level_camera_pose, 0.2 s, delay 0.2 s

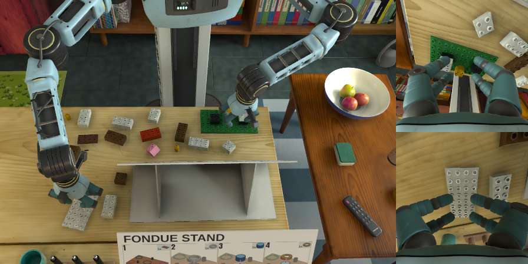R -298 960 413, 0 100 0, 97 0 -25, 24, tips 19 -21 109, 19 20 109, -19 20 109, -19 -21 109. L 155 918 684, -7 98 20, -94 1 -33, 40, tips 19 28 131, 19 -28 131, -19 -28 131, -19 28 131. Base. Camera 1001, 3 83 56, 100 -4 0
R426740353500600500597500475024t500500500i500500500m500500500r500500500 L539729421493598520406501467040t500500500i500500500m500500500r500500500 B500500500

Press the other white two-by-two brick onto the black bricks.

R425740353500600500597500475025 L530737406485598514434500425040
